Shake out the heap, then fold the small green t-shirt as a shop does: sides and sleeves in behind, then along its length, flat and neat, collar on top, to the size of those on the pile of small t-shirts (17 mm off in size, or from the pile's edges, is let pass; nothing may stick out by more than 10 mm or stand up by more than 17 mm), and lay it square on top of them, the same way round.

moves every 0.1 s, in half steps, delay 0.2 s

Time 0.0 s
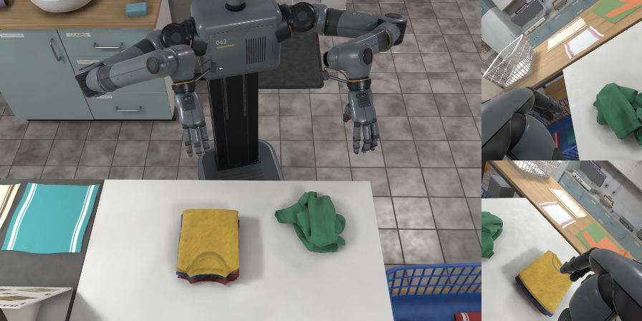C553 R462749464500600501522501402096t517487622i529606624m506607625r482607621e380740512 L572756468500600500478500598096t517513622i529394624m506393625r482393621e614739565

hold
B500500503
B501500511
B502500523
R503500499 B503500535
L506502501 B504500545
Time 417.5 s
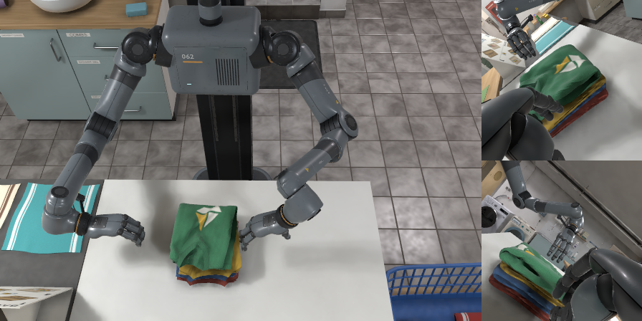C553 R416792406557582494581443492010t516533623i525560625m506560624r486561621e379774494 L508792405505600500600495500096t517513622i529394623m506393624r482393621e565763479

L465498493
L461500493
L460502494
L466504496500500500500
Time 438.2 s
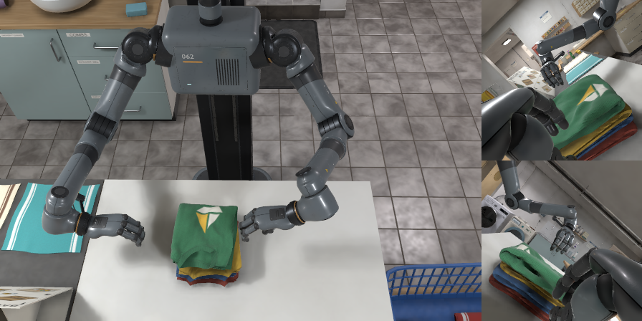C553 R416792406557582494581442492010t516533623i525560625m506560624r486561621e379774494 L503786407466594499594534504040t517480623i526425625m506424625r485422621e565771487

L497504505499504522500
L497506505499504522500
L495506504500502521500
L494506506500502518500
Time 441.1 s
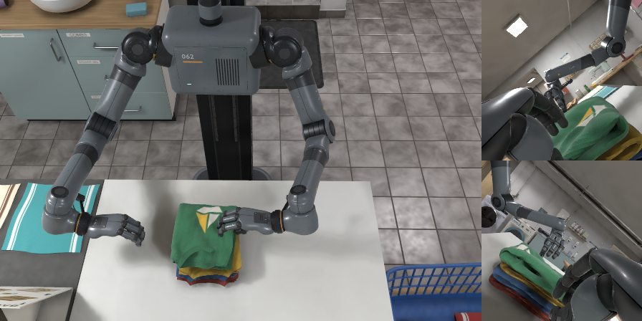C553 R416792406557582494581443492010t516533623i525560625m506560624r486561621e379774494 L483795414436577501577564499043t517483624i526423625m506423625r485422621e553783494

L488498498
L494500499
hold
hold
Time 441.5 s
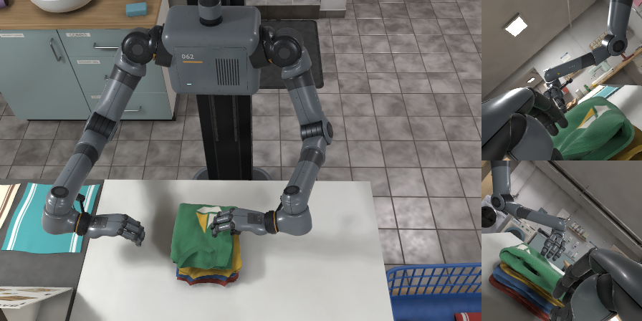C553 R416792406557582494581443492010t516533623i525560625m506560624r486561621e379774494 L479795414436577501577564499044t517483624i526423625m506423625r485422621e552783494

hold
L500502500
L500504500
L497504501
L496502500t501500499
L493502501
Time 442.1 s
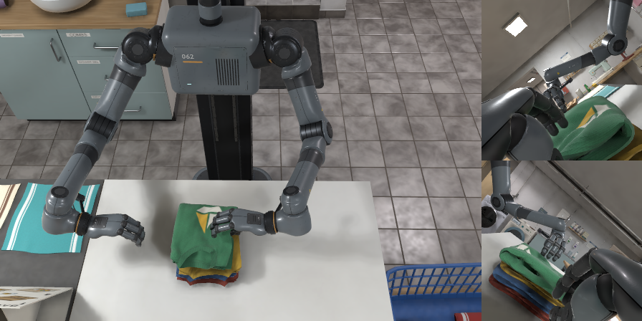C553 R416792406557582494581443492010t516533623i525560625m506560624r486561621e379774494 L479796414436577501577564499044t517483624i526423625m506423625r485422621e551784494

L490502502
L490498502t500501500
L493496501
L496498500
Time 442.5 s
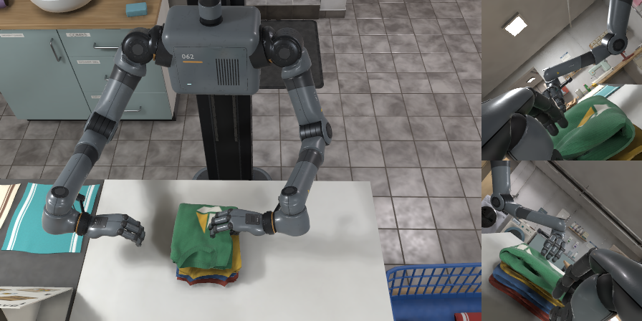C553 R416792406557582494581443492010t516533623i525560625m506560624r486561621e379774494 L478796414436577501577564499043t517483623i526423625m506423625r485422621e551784493

hold
Lt500501501
hold
Lt500500501
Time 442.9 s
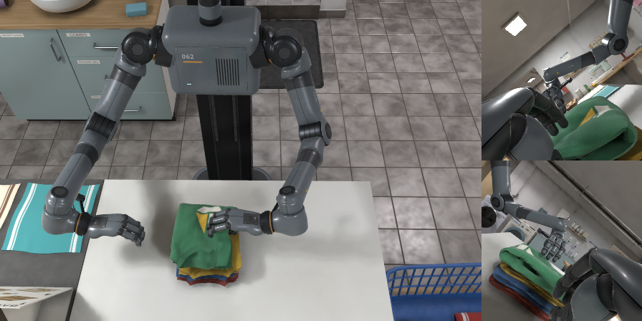C553 R416792406557582494581443492010t516533623i525560625m506560624r486561621e379774494 L477796414436577501577564499045t517484624i526423625m506423625r485422621e550784493

hold
Lt500497500i500502500m500504499r500504500
Lt500494499i500505500m500506499r501506500
L500502500
L500504500t500495500i500505500m500505500r501506499
Lt500497500i500505500m500504500r501506499
L500502500t500497500m500504500r501506500
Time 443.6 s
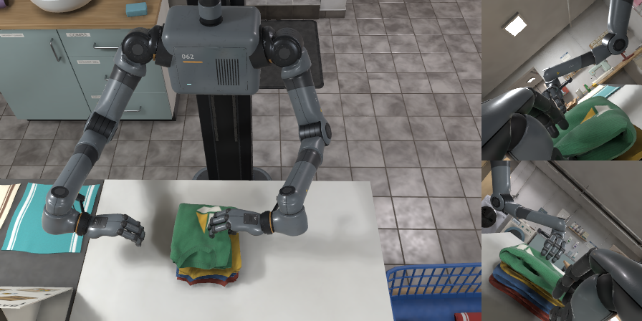C553 R416792406557582494581443492010t516533623i525560625m506560624r486561621e379774494 L477796414436577501577564499036t517480623i526427625m506428624r485427621e550784493

L501502498t500496500i500504500m500504500r500505500
L501502498t500496500i500505500m500504500r500504500
L500502500t500496500m500504500r500505500
L500504500t500496500i500505500m500504500r500505500
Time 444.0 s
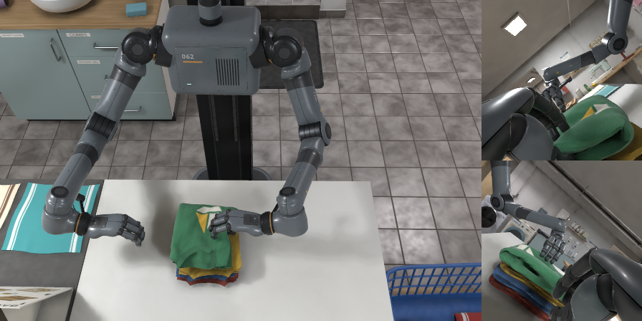C553 R416792406557582494581443492010t516533623i525560625m506560624r486561621e379774494 L477797414436577501577564499027t517476623i525432625m506433624r486434621e550784493

Lt500496500i500505500m500504500r500505500
L500502500t500495500i500505500m500504500r500505500
L500504500t500495500i500505500m500505500r500505500
Lt500495500i499505500m500505500r500505500
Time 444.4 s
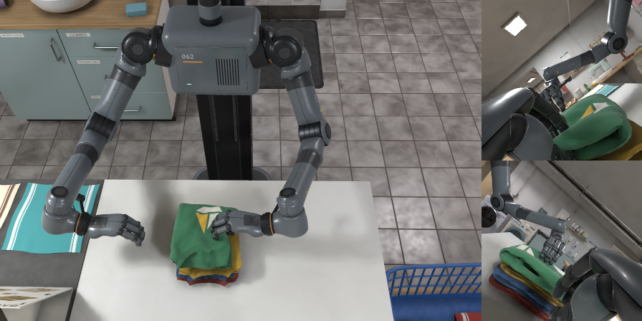C553 R416792406557582494581443492010t516533623i525560625m506560624r486561621e379774494 L477797413436577501577564499018t517472624i525438625m506438624r486440621e550784493

L500504500t500494500i499506500m500505500r500505500
Lt500494500i499507500m500505500r500505500
Lt500493499i499508499m500506499r500505500
L500500500t500492499i499509498m500506499r501506500
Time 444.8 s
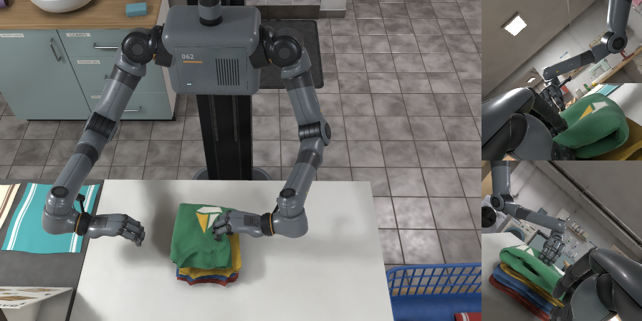C553 R416792406557582494581443492010t516533623i525560625m506560624r486561621e379774494 L477798413436577501577564499010t517468624i524442625m506442625r487445621e550784493

Lt501496499m500507499
Li500504499
Lt501494499i500504499m500505499
Lt502480494i499512496m500505497
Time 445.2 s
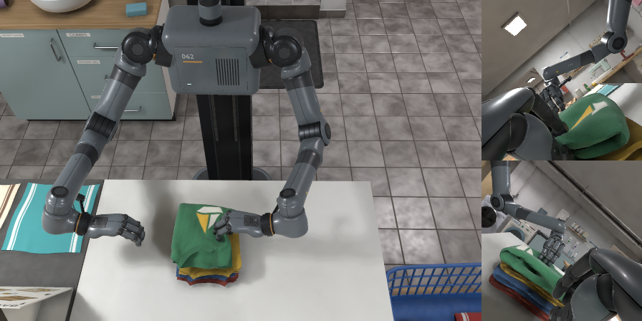C553 R416792406557582494581442492010t516533623i525560625m506560624r486561621e379774494 L477798413436577501577564499005t516467625i524446626m506446626r487451622e550784493

Lt504466486i498520491m500509494
Lt506457478i498527487m500513492
hold
hold
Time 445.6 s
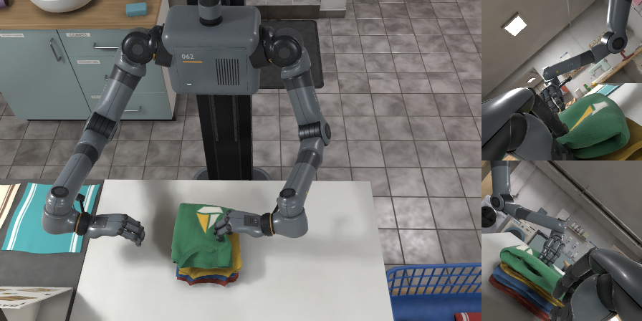C553 R416792406557582494581442492010t516533623i525560625m506560624r486561621e379774494 L477798413436577501577564499003t516465624i524447626m506447626r487452622e550784493

hold
L504500500
L507500499500498500500
L509500500
L512498499501496503500
L513498500
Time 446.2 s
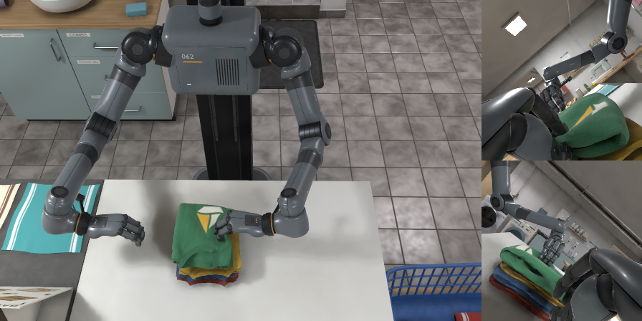C553 R416792406557582494581442492010t516533623i525560625m506560624r486561621e379774494 L478798413436577500577564499002t516464624i524446626m506446626r487451622e550784494

L513498500499498502500e512498507
L513498500499496502500
L513500500
L512500499501496503500
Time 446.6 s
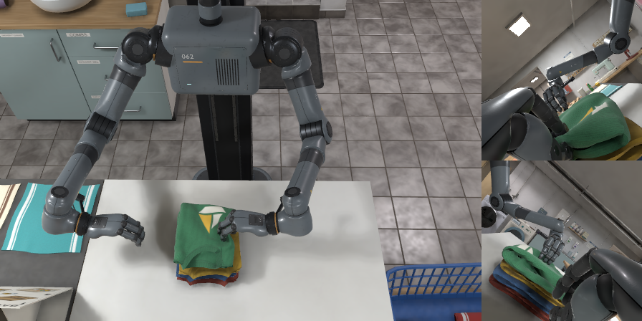C553 R416792406557582494581442492010t516533623i525560625m506560624r486561621e379774494 L480797413435576499576565501002t516464624i524446626m506446626r487451622e552784495

L512500499499494502500
L511500501
L511502501500496500500
L507502499
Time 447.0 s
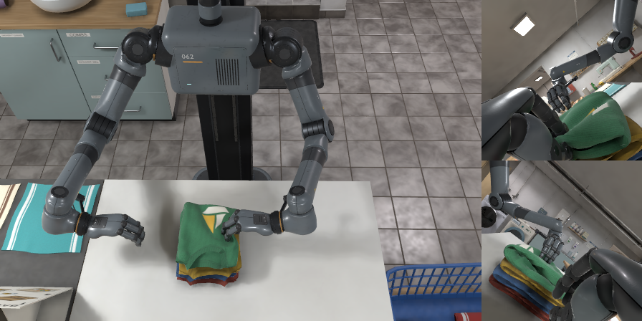C553 R416792406557582494581442492010t516533623i525560625m506560624r486561621e379774494 L483797413434575496575566503002t515464624i524446626m506446626r487451622e553785497

L504502500502498501500
hold
L502500501
hold
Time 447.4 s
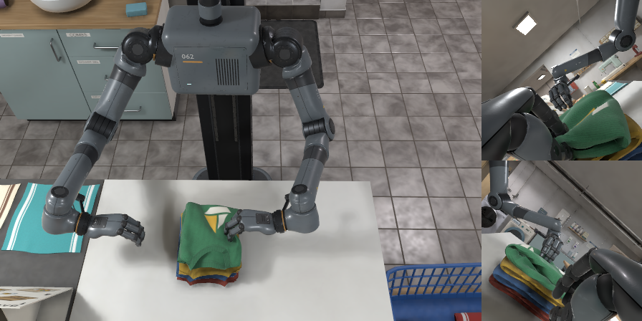C553 R416792406557582494581442492010t516533623i525560625m506560624r486561621e379774494 L484797413433574495574567505002t515464624i524446626m506446626r487451622e554785498

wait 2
Lt507460479r500501499
L500498500t505471487i499516493m500506495r500495500
L500496500t502495497i500497499m500492499r499487500
L501494498t501512500i501485500m500485499r498480500
L503494499t501516500i502483499m500486499r499485499
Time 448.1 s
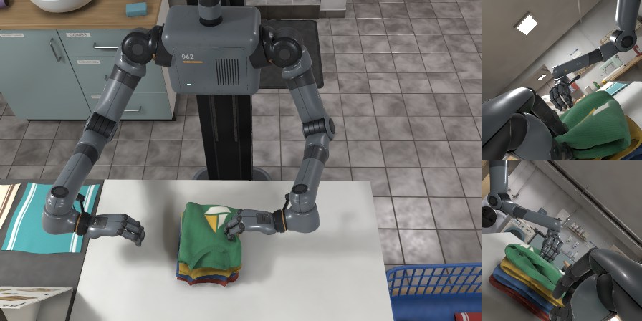C553 R416792406557582494581442492010t516533623i525560625m506560624r486561621e379774494 L484797413433574495574567506002t515464624i524446626m506445625r487448622e554785499

L502494501t501518500i502483498m500487499
L504494502t500508500i501492499m500494500r499494499
L506494501t500502500i500499499m500498500r500496500
L512496499t500499500i500502500
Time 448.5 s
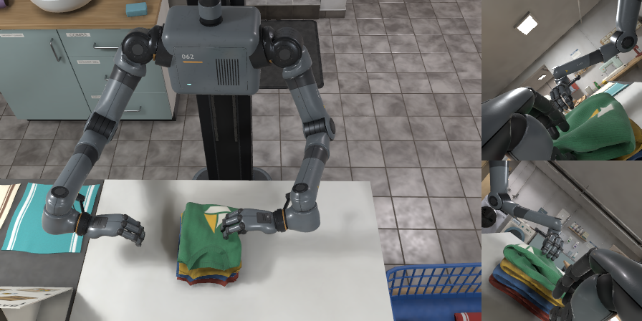C553 R416792406557582494581443492010t516533623i525560625m506560624r486561621e379774494 L485796413433574495574567506034t517479623i526428625m506429624r486432621e554785498

L513498500
L516500500t500499500
L518500500
L521498500
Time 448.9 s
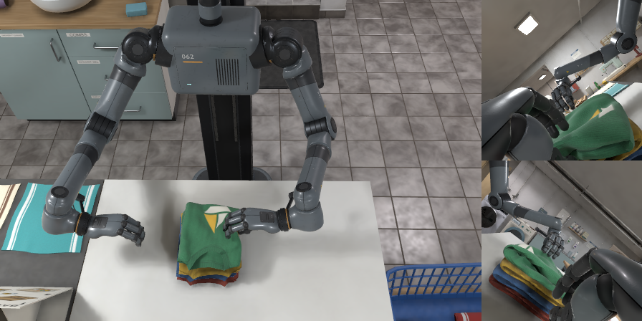C553 R416792406557582494581442492010t516533623i525560625m506560624r486561621e379774494 L487795413433574495574567506034t517479623i526428624m506428624r485428621e555784499

L522494501
L522492501
L521490500
L516484500
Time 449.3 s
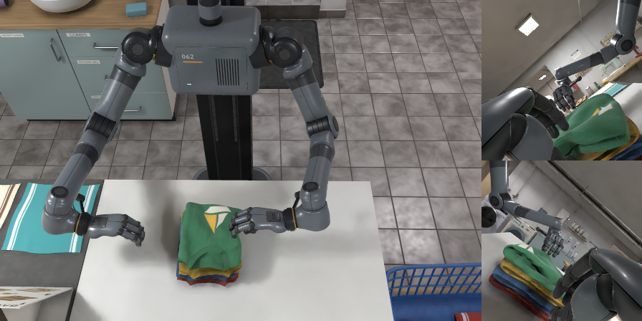C553 R416792406557582494581442492010t516533623i525560625m506560624r486561621e379774494 L492794413433574495574567506034t517478623i526428624m506428624r485428621e557784499

L512480499
L506486501
hold
hold
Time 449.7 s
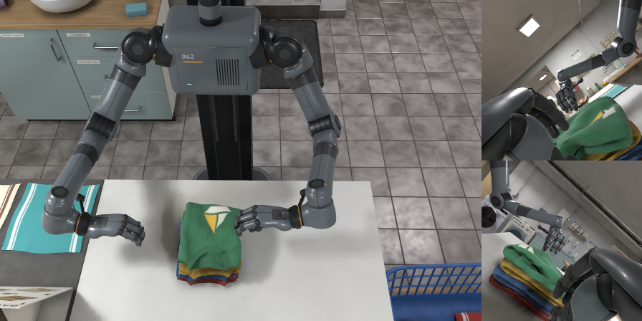C553 R416792406557582494581442492010t516533623i525560625m506560624r486561621e379774494 L495791413433574495574567506034t517478623i526428624m506428624r485428621e559783499

hold
R501496503501502503500 L500494500499496497500t500495500i500504500m500505500r501506500
R504490505502506505500 L501488503500494496500t500489500i499510500m500511500r501511500
R506486506502510505500 L502484505501492494500t500489500i499511500m500511500
R507484508501510507500 L502482505501490489500t501492498i500504499m500502499r500504500
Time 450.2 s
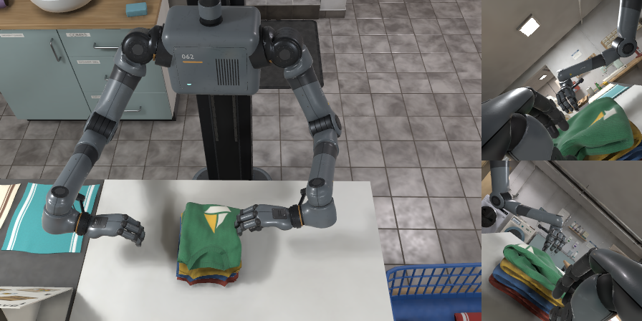C553 R416792406557582494582443491010t516533623i525560625m506560624r486561621e378774494 L495790413434575494575566506032t517477623i526429624m506429624r485429621e559783500

R510482510502512510500 L499478506502488488500t500501500i500501500m500501500r500502500
R513478509503516511500 L498474508502486488500t500501500i500501500r500501500
R512476511505518512500 L500472509503484486500t501487496i499509498m500506499
R513476514504518514500 L500472509504482484500t500500501i500501500m500501500
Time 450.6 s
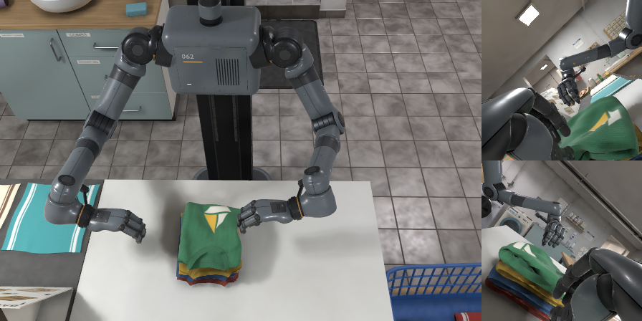C553 R418788407551586491584448484010t516533623i525560625m506560624r486561621e377776499 L496787414440580491579560513014t517467622i525437624m506436624r486438621e562782502

R516476513503518515500 L497474510504480484500t500498500i500501500m500501500
R516476513502520513500 L497476510504480484500t501489496i500506498m500504499
R516476513502520513500 L498478508508482486500t500499500i500500501m500501500
R515478515504520514500 L498478508513482489500t501489497i500505499m500503499
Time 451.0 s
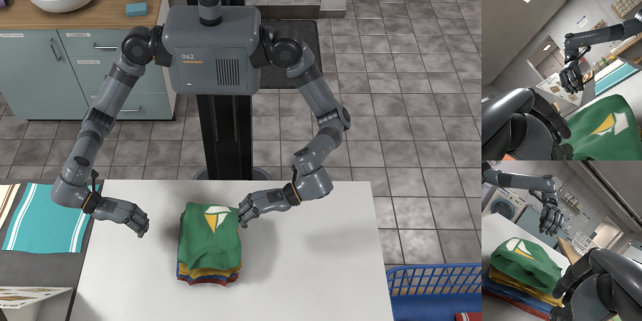C553 R420783410540591488586458471010t516533623i525560625m506560624r486561621e374777504 L496781416452586486582550525009t517465623i525441624m506439624r486439621e567780505

R516480513507520513500 L494480508515482490500t499509503i500495502m500498501
R516482513508520511500 L494482508515482490500
R516482513508520511500 L491482509515480490500
R518482514508520511500 L491482509514480491500
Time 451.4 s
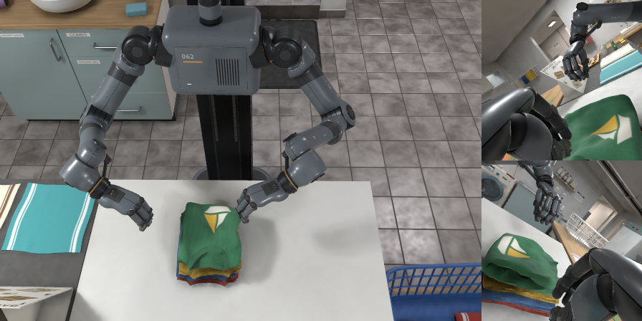C553 R423778413529595486584468456010t516533623i525560625m506560624r486561621e372777507 L495776418462592487582540541000t518458621i524444624m506442623r486439621e570778504

R518480514509520509500 L489482508514482491500
R518482514509520509500 L488486510515482490500
R518484512508520511500 L486486509515482490500
R520484513510520512500 L485486510515482490500
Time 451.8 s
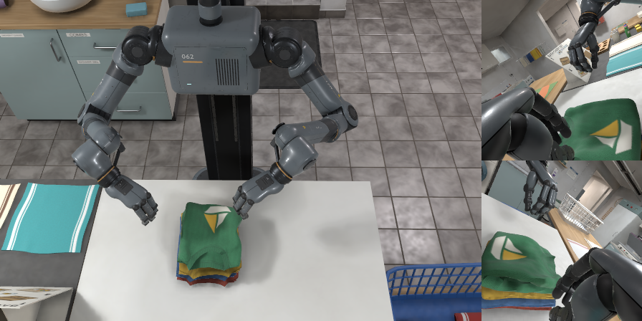C553 R427774416520597488578477442010t516533623i525560625m506560624r486561621e370776507 L494773420470595493577529556010t517466623i525440625m506440624r486439621e571775501

R519484515510520512500 L484486509513482489500
R519486515508520511500 L484490509513482489500
R518488514507518508500 L484492509514482491500
R514490512507516508500 L484492509513484493500
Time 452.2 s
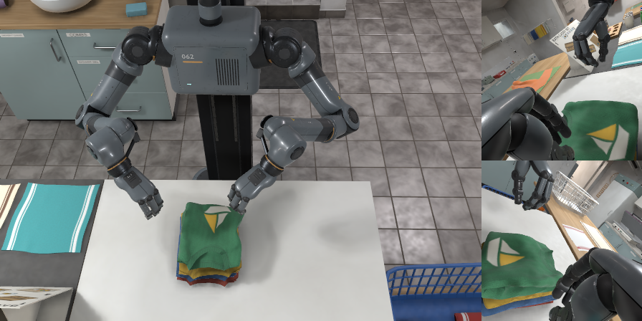C553 R431771419510599493570488429010t516533623i525560625m506560624r486561621e370774504 L491770422478598500571516569010t517466623i525440625m506440624r486439621e570772495

R513490509507514508500 L485494508510488494500
R511492508505512507500 L488496505507490495500
R511494508504510505500 L491498504507492495500
R508496506503506504500 L491498504505492496500
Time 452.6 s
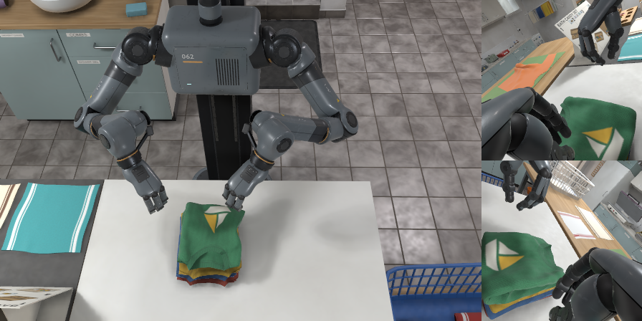C553 R434769422503600498561496421010t516533623i525560625m506560624r486561621e371772500 L487768424483598507562505578010t517466623i525440625m506440624r486439621e568770489

R505498503
R502498501500502500500
hold
hold
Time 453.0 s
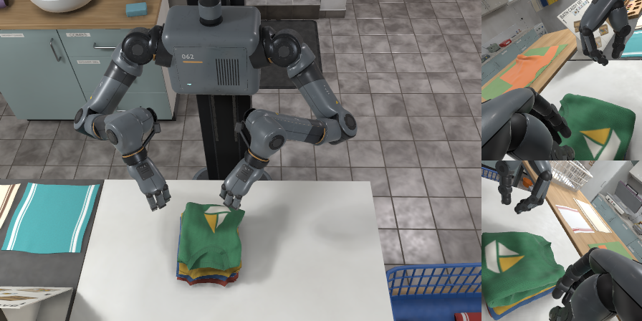C553 R435768423500600500557500418010t516533623i525560625m506560624r486561621e371771497 L486768425486599510558500581010t517466623i525440625m506440624r486439621e567769487

L504502502499504502500
L510504503496506503500
L514506503494510503500
L516508504493512505500
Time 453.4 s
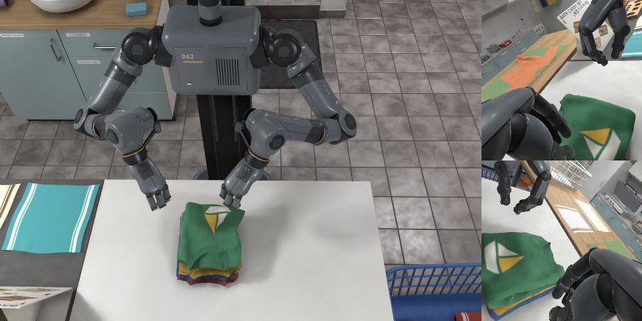C553 R436768423500600500556500417010t516533623i525560625m506560624r486561621e372771497 L486768425485598509559501581010t517466623i525440625m506440624r486439621e567769487

L518510505493514505500
L518514505492516507500
L520516504489518508500
L524518506486518509500
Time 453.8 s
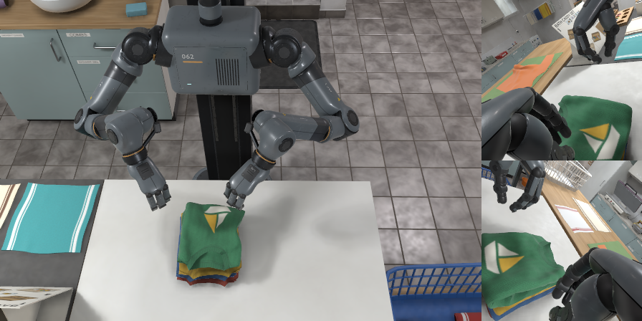C553 R436768423500600500556500417010t516533623i525560625m506560624r486561621e372771497 L489770426483598506566507575010t517466623i525440625m506440624r486439621e570771493

L523520508486520509500
L521522507488520510500
L520524504488520510500
L520524504488520510500
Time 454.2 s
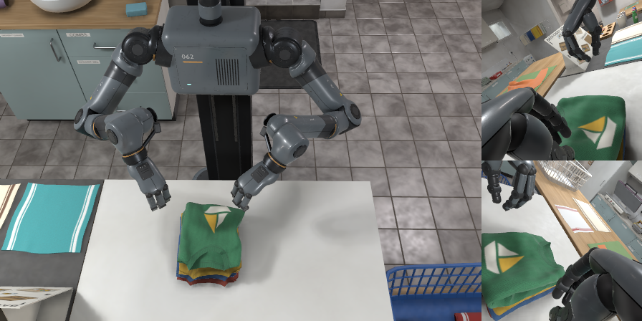C553 R436768423500600500556500417010t516533623i525560625m506560624r486561621e372771497 L494774427477597499575518564010t517466623i525440625m506440624r486439621e573774502

L518524505488520510500
L518524505488522510500
L516526504489522508500
L514526503491520509500
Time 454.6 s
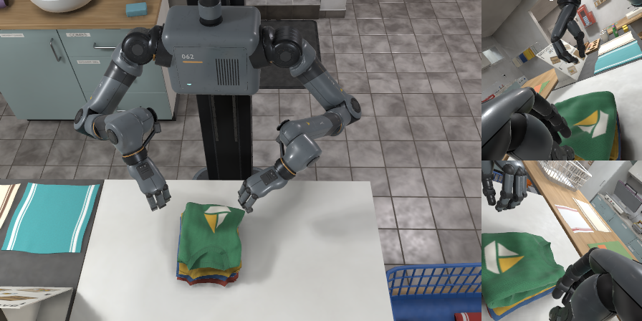C553 R436768423500600500556500417010t516533623i525560625m506560624r486561621e372771497 L498779428470595494582529550010t517466623i525440625m506440624r486439621e574776510

L514526503492520511500
L515526501493522512500
L514530503494522511500
L512532502494522511500
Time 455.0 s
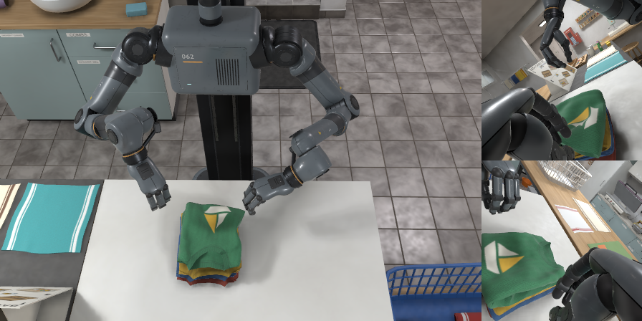C553 R436768423500600500556500417010t516533623i525560625m506560624r486561621e372771497 L501784428462592492586539533010t517466623i525440625m506440624r486439621e574778515

L511534501493522512500
L511534501493522512500
L508536502494520511500
L504536500495518509500
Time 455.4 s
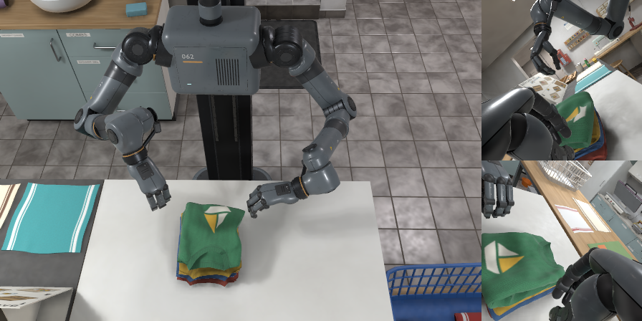C553 R436768423500600500556500417010t516533623i525560625m506560624r486561621e372771497 L503791429452588494586548517010t517466623i525440625m506440624r486439621e572780515

L502534501497516505500
L497532501498512504500
L495530502500508504500
L493526501501506503500
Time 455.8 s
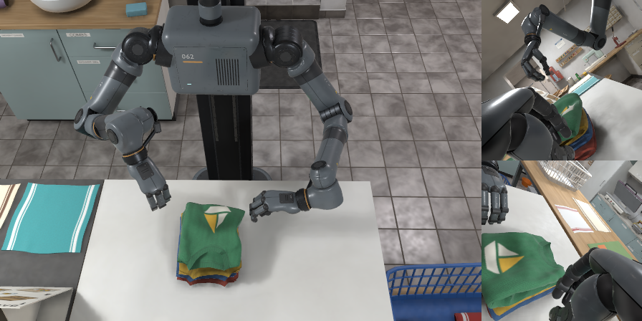C553 R436768423500600500556500417010t516533623i525560625m506560624r486561621e372771497 L504799429446584498584554503010t517466623i525440625m506440624r486439621e569781512

L495514502
L497504501
hold
hold
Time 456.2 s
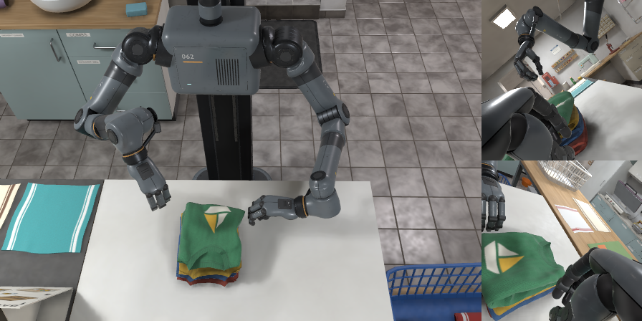C553 R436768423500600500556500417010t516533623i525560625m506560624r486561621e372771497 L503804430444583501583556499010t517466623i525440625m506440624r486439621e567782511

L497500501
L495500502
L490500502
L487500502
L486500501
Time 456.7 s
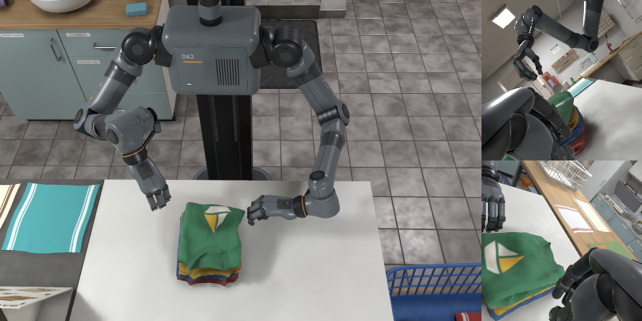C553 R436768423500600500556500417010t516533623i525560625m506560624r486561621e372771497 L502804430444583501583556499010t517466623i525440625m506440624r486439621e567783511

L487502502
L487500502
L486500504
L486500504
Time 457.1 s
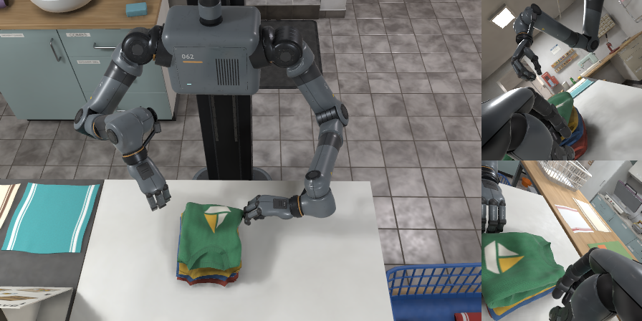C553 R436768423500600500556500417010t516533623i525560625m506560624r486561621e372771497 L500805430444583501583556499010t517466623i525440625m506440624r486439621e566783511

L486500504
L489500503
L492500502
hold
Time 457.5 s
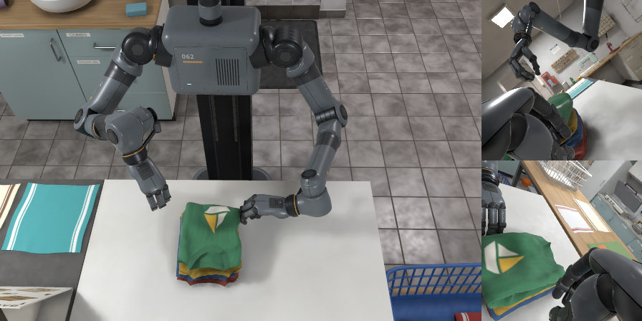C553 R436768423500600500556500417010t516533623i525560625m506560624r486561621e372771497 L497805431444583501583556499010t517466623i525440625m506440624r486439621e565784511

hold
hold
L512496499
L523492499
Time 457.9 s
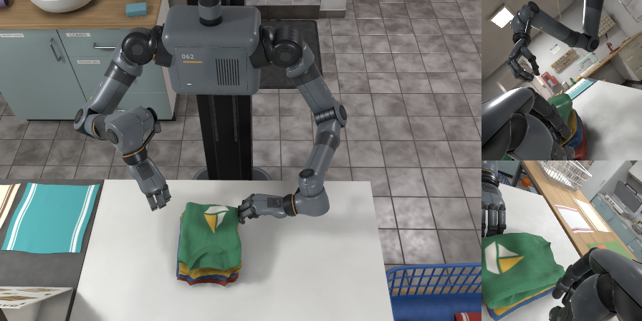C553 R436768423500600500556500417010t516533623i525560625m506560624r486561621e372771497 L496805431444583501583556499010t517466623i525440625m506440624r486439621e565784511

R500500500 L531484496
L533478493499500497500
L532472490500500496500
L526466489500500496500
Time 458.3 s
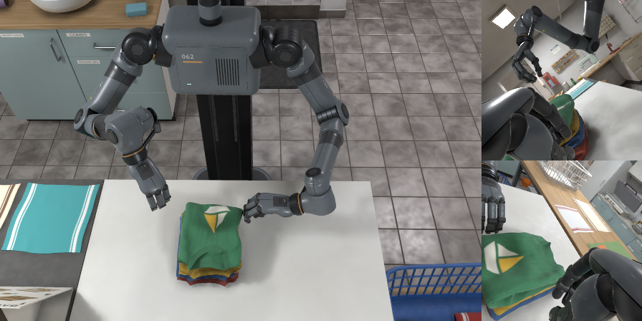C553 R436768423500600500556500417010t516533623i525560625m506560624r486561621e372771497 L501802431444583501583556499010t517466623i525440625m506440624r486439621e566783512

L524460485501500494500
L521458486499500493500
L514462487
L507470490499500497500
